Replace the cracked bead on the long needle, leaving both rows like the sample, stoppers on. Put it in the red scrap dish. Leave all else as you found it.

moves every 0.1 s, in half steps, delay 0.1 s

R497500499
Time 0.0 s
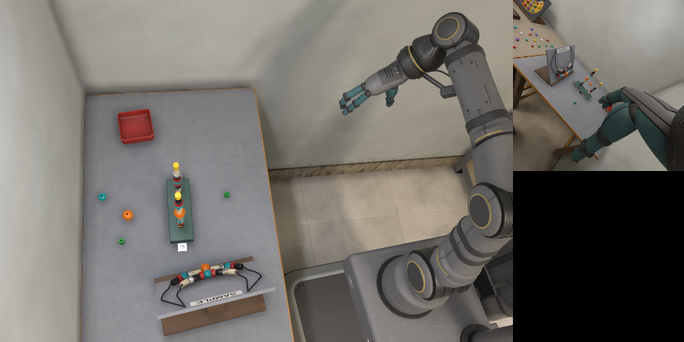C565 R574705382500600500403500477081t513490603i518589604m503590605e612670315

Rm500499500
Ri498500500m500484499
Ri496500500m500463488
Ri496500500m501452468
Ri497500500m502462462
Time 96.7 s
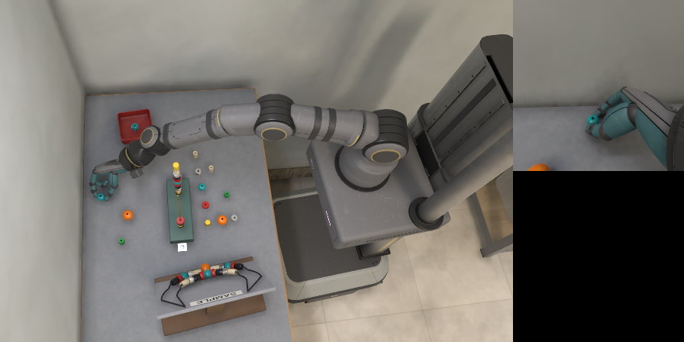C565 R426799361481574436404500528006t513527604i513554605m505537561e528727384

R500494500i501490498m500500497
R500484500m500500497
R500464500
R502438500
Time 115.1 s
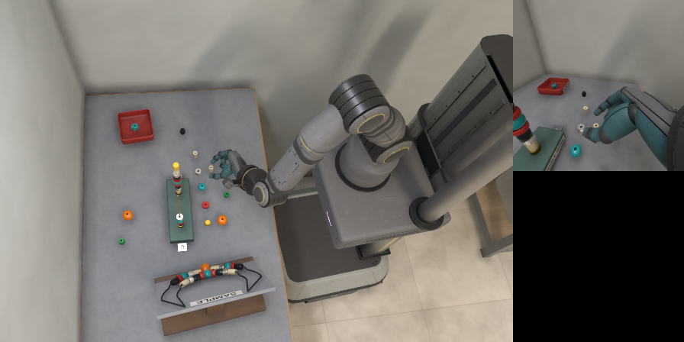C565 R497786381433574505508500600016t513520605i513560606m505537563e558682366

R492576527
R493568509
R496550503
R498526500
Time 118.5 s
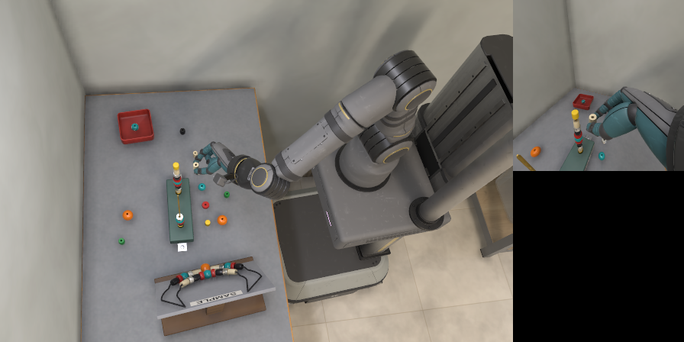C565 R486746361434574489483500599002t513529604i513549606m506538553e580671374

R464428419500484500500
R464458421
R469484427
R478508451
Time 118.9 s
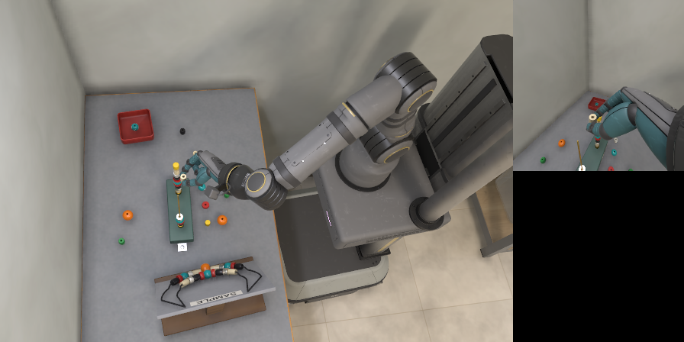C565 R481737347435575485477500597002t513529604i513549606m506538553e576672371

R487518474
R495516491
hold
hold
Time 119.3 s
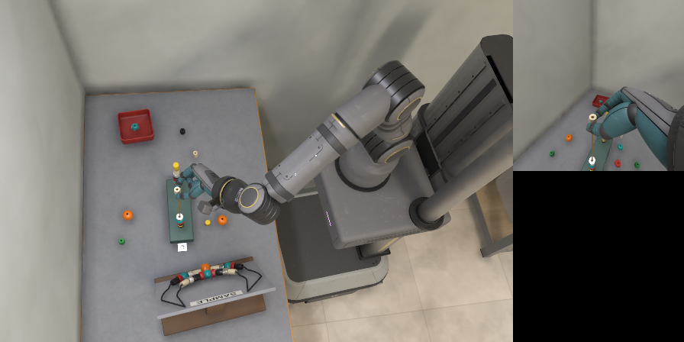C565 R479739343435574485477500597002t513529604i513549606m506538553e573673369

R500500502
hold
R500502502t503512497
R498508502
R498516502
R498520502
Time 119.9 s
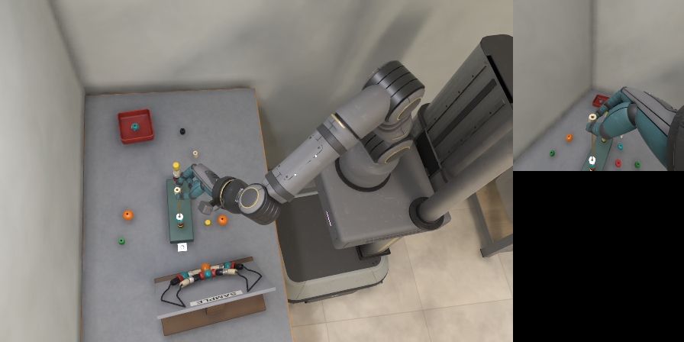C565 R479740343435574485477500597002t513529605i513549606m506538553e573673369

R500524502
R500534502
R500552502
R498570500
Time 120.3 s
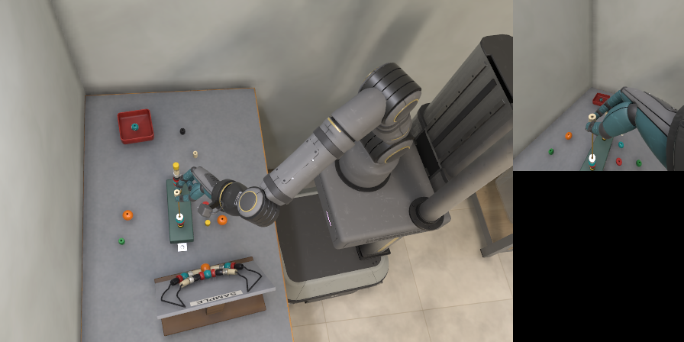C565 R479745343435574484477500597002t514529605i513549606m506538553e571674368

R498584502
R500592502
R500594502
R500594502
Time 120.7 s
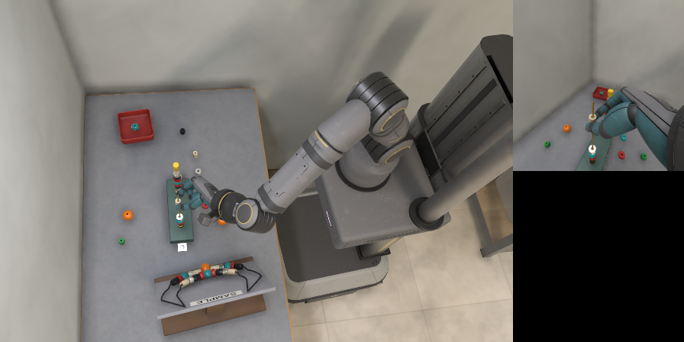C565 R479757343435574485477500597002t514529605i513549605m506538553e566677365

R498590502
R500572502
R500552502
R500528502
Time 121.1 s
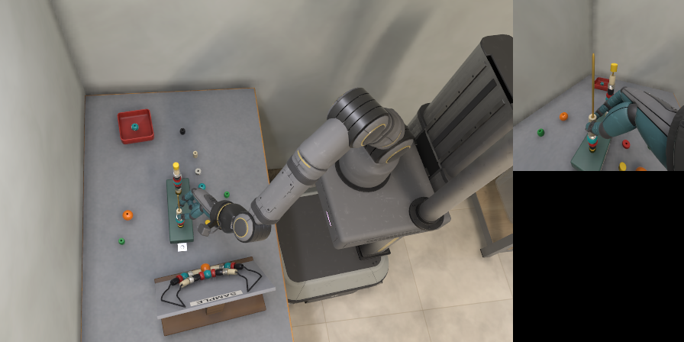C565 R479774343435574485477500597002t514529605i513549606m506538553e558684359

hold
hold
hold
Rt501509497i502492497
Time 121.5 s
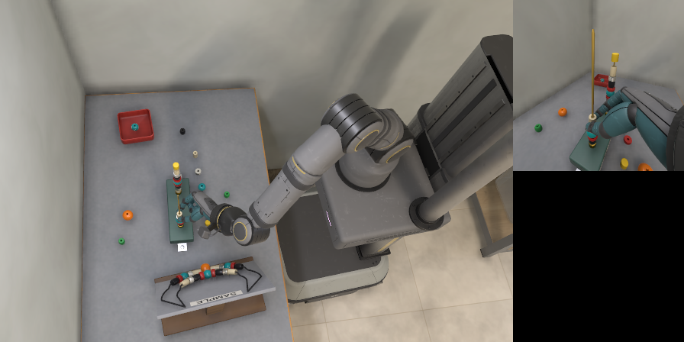C565 R479777343435574484477500597002t514529605i513549606m506538553e557685359

R498502502t500503499i500497499
Rt500499500i500501500
Rt500499500i499501500
Rt500498500i500502500
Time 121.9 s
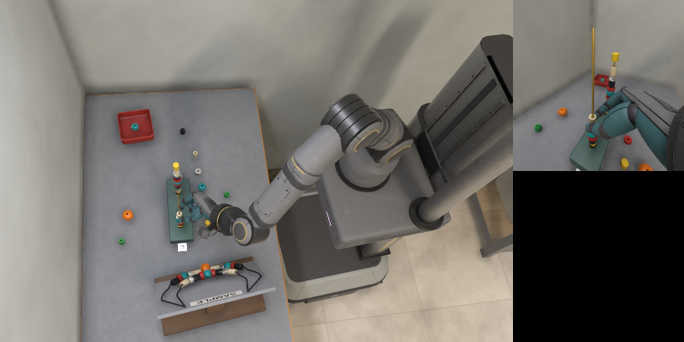C565 R479777343435574485477500597005t514527605i513550606m506538553e557685358

R502498500t500498500i499503500
R512494504t500495500i500506500m500500501
R527490508t500491500i500510500m500501503
R555488515t500489500i500512500m500500504
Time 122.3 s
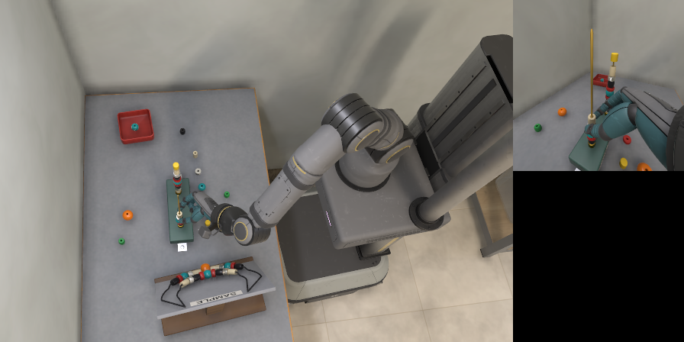C565 R481776343435574484477500597012t513522605i513555606m506538554e558684359

R580490520m500499507
R600512523
R606538526m500499505
R594566520t499499500
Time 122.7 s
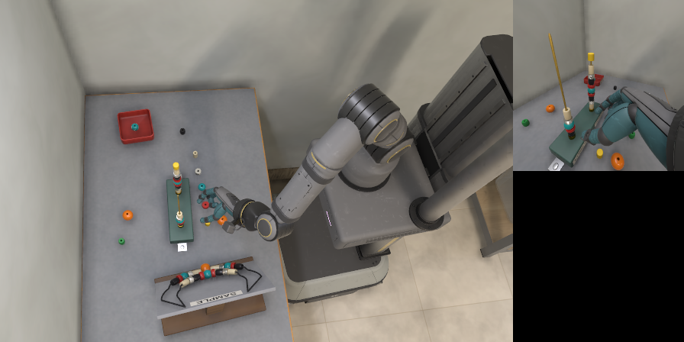C565 R496777347435574484476500597024t513514605i513564606m506537561e565679360

R574582518
R541590509
R512590504
R496572501
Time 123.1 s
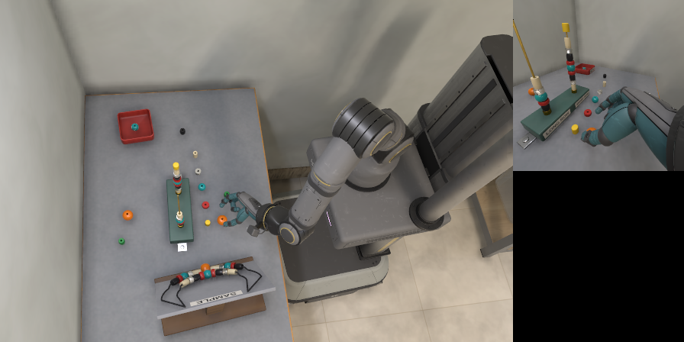C565 R506790349435574484477500597024t513514605i513564606m506537562e562683356

R496552501
R498526502
hold
hold
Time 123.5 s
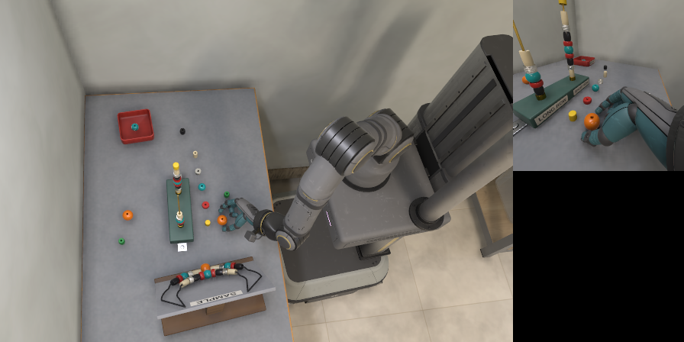C565 R505799349435574485477500597024t513514605i513564606m506537562e555691350

hold
Rt500505500i500497500
Rt500507500i500494500
hold
Rt500507500i500494500
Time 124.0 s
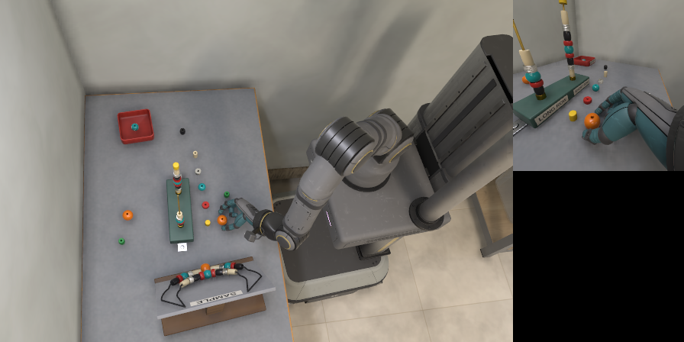C565 R505799349435574485477500597017t513519605i513560606m506537562e555691350

R498500500t500506500i500494500
Rt500506500i500494500
Rt500503499i500497499
Rt500506498i501493498
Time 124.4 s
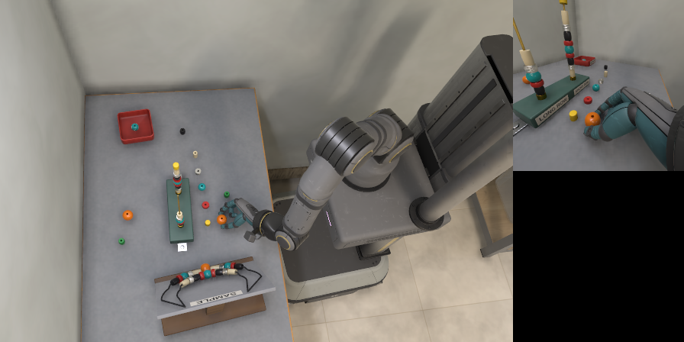C565 R505799349435574485477500597012t513522606i513557606m506537562e555691350

Rt501510497i502490497m500500497
Rt501513496i502488497
R500496502
R500488502m500500497
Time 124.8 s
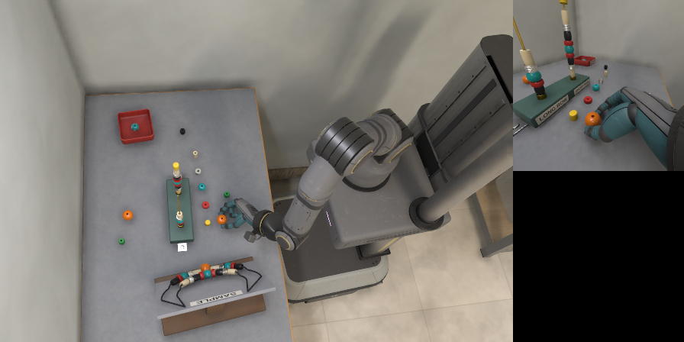C565 R505799349435574485477500597010t513524605i513556605m506537560e555691350

R500472502
R498444502t501511497m500500497
R494418499
R486394498m500500497
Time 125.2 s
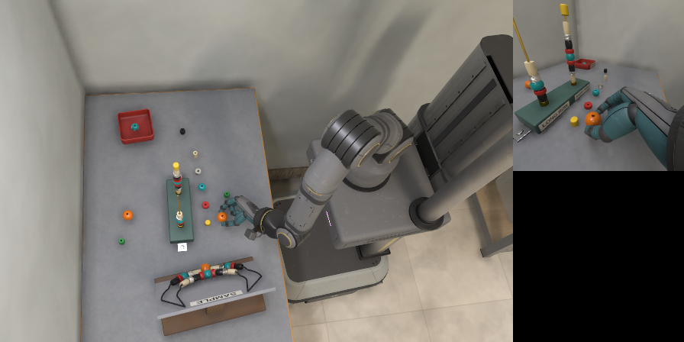C565 R505791349435574484477500597010t513524604i513556606m506537556e560685354

R478384495
R471378494
R467378494m500501498
R465376493
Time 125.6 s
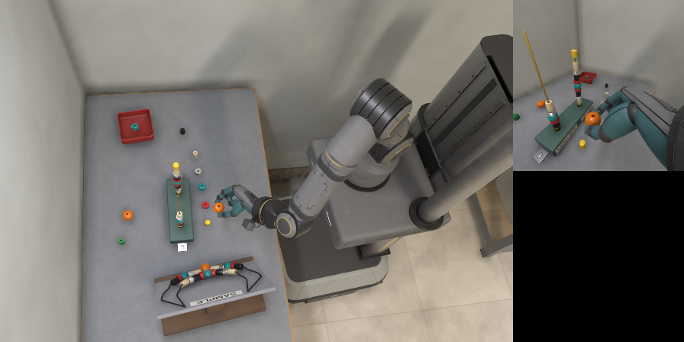C565 R501773348435574484477500597010t513524604i513556606m506537554e568677362

R465376493
R465376493
R463380493
R451392490
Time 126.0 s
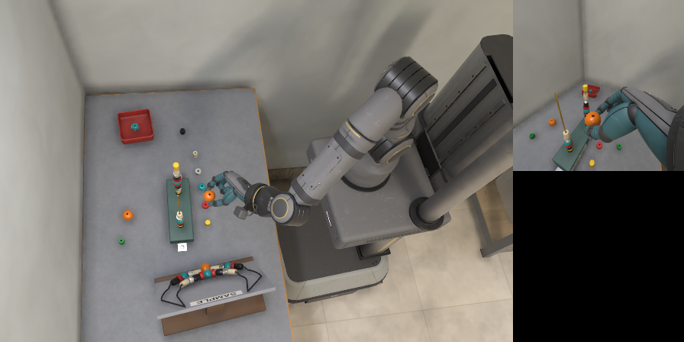C565 R495749346435574484477500597011t513524604i513556606m506538553e580671372

R435410488
R425444484
R425474486
R445502491
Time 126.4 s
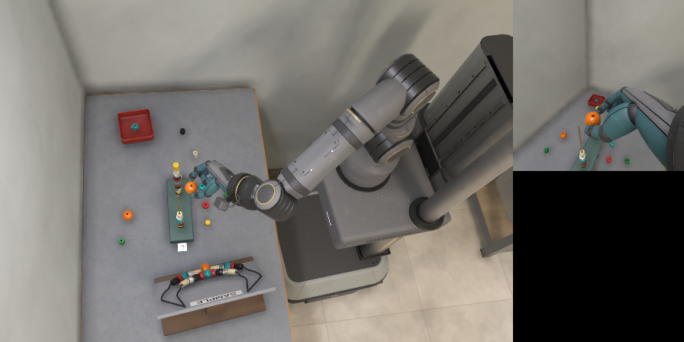C565 R485737344435575485477500597011t513524604i513556606m506538553e579671372

R466516496
R488518498
hold
hold
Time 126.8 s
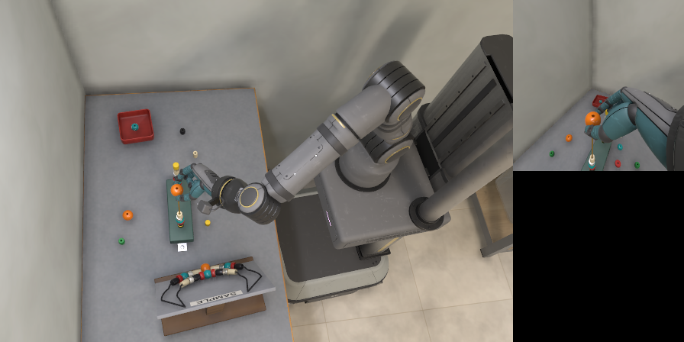C565 R479739343435574485477500597011t513524604i513556606m506538553e573673369

hold
R500508500
R500516500
R500522498
R498522500
